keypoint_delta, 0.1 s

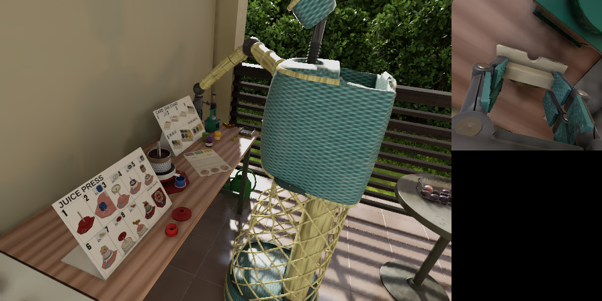R -156 716 1840, 0 100 0, -9 0 -100, 61. Base. Camera 774, 4 47 88, 100 -8 0

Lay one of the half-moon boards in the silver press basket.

R500450500500500490502500509 B500500500
